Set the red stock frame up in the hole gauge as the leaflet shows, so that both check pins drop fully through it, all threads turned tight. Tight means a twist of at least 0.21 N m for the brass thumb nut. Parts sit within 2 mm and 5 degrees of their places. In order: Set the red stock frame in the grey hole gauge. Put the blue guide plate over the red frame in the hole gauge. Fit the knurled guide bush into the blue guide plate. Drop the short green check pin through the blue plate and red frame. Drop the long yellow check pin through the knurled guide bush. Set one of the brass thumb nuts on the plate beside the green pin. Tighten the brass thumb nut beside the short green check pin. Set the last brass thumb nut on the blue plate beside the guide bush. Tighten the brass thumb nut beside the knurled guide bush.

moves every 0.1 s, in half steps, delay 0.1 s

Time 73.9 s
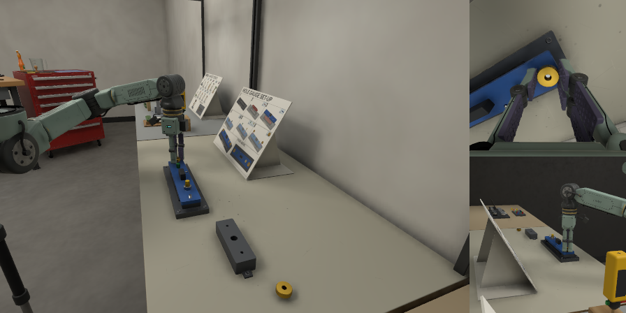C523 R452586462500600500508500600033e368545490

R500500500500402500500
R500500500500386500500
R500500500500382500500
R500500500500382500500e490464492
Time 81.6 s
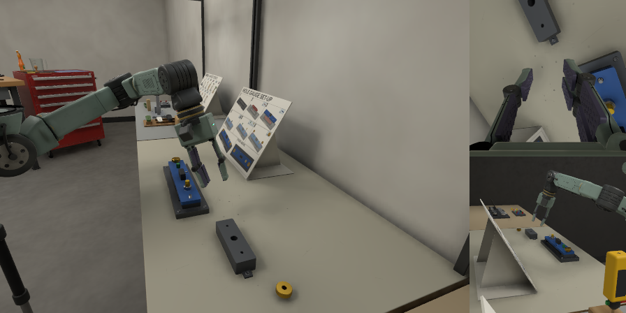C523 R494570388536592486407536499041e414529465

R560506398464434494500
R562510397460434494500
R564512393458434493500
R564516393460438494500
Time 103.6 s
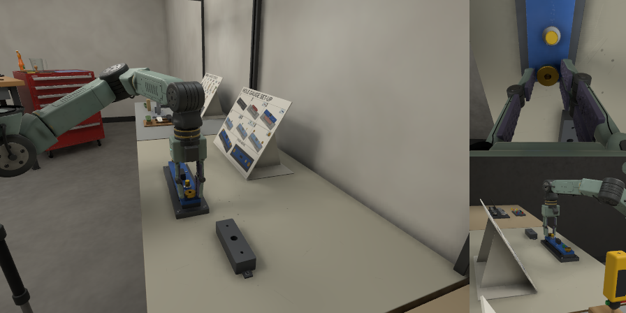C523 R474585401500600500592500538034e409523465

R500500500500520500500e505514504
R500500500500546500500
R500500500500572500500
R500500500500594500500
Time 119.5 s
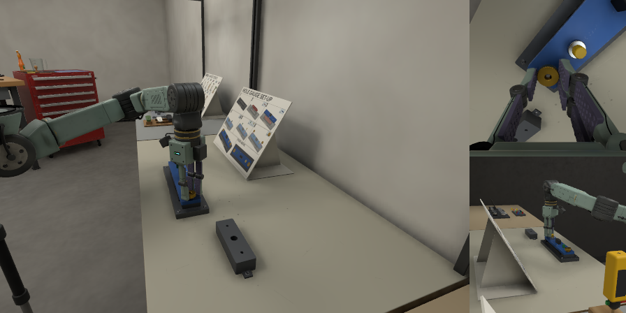C523 R474585402500600500559500580029e416542468

hold
hold
R500500500500502500517
hold
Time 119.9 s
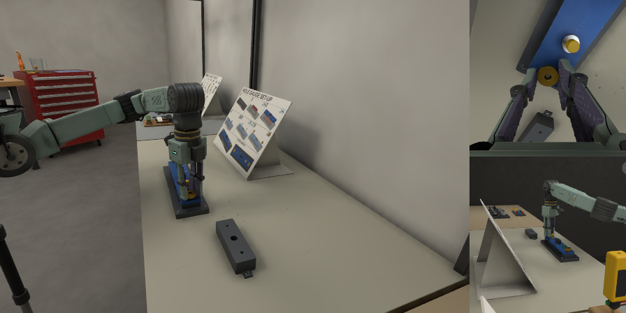C523 R474585402500600500564500577028e416542468

hold
hold
hold
hold
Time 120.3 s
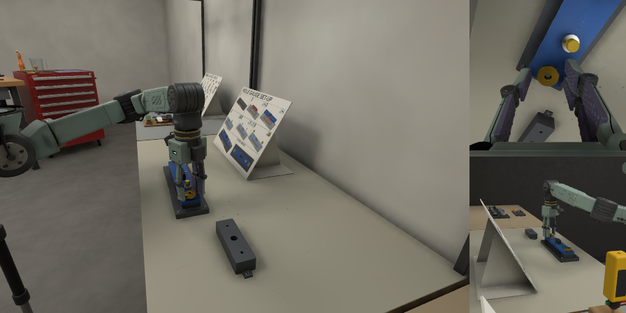C523 R474585402500600500564500577045e416542468

R500490500
R500472500
R500456500498496493500
R501448498498488482500
R502446501499478472500
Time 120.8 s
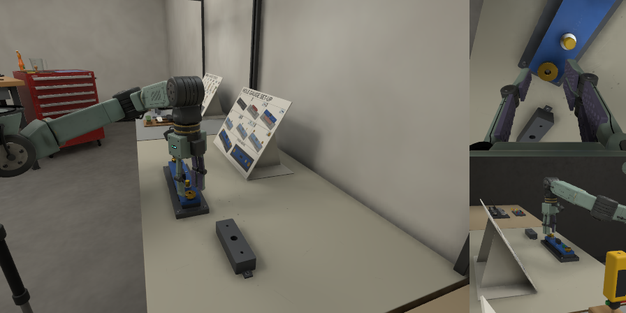C523 R474579402503600499562499578045e414538468

R502450501498472465500
R502456501493470461500
R500460500491472461500
R498462499491472461500
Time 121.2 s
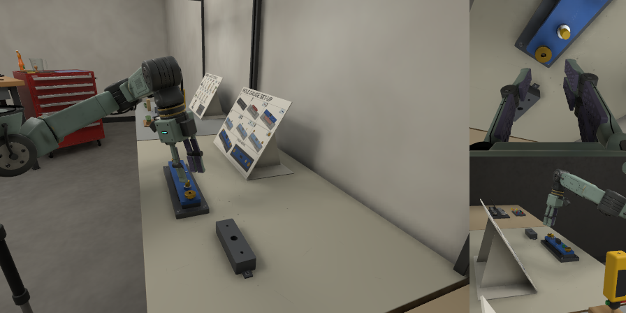C523 R474569402529596499543488589045e405534473

R496460501489472460500
R489460500485472459500
R481460500483474460500
R481468500486482467500
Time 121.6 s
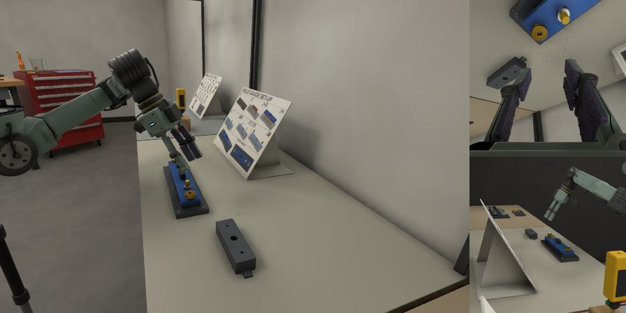C523 R473560402556583500520487597045e395532479

R489484500493492485500
hold
hold
hold
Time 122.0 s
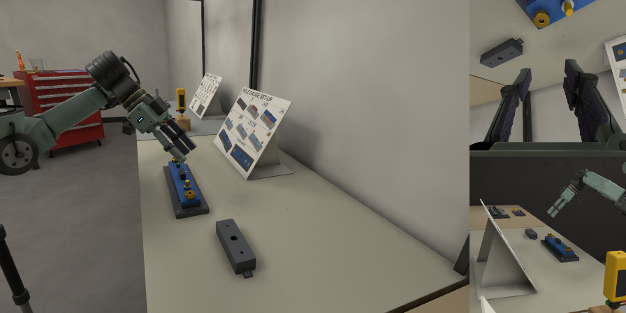C523 R471557402564577500513490599045e392533480

hold
hold
hold
hold
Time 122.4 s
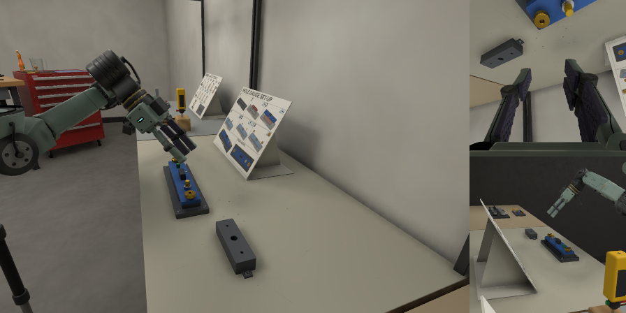C523 R471557402564577500513490599045e392533480

hold
hold
hold
hold
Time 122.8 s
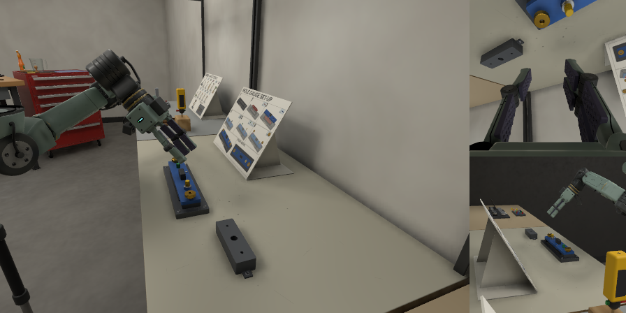C523 R471557402564577500513490599045e392533480

done
